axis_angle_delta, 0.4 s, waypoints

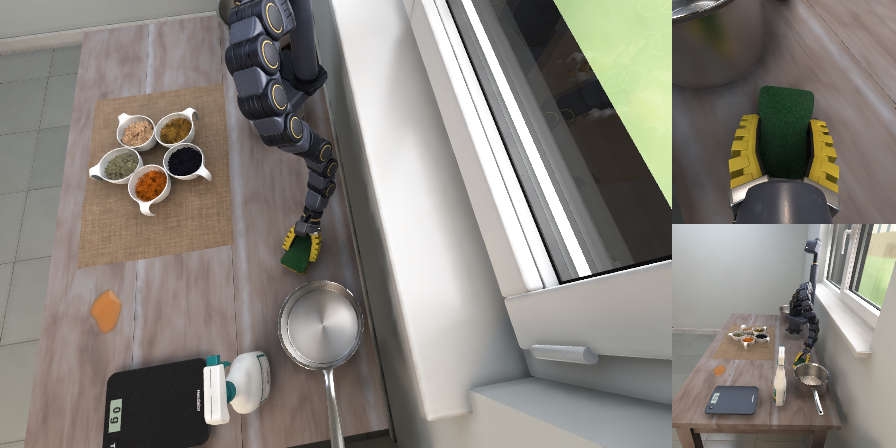R 285 309 28, 74 14 -66, 19 -98 0, 48. Camera 389 504 775, -26 -21 -94, -58 81 -2

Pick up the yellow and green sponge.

position: 4.1 -1.5 4.0; rotation: 0.07 -0.09 -0.99 5.2; gripper: 4.4
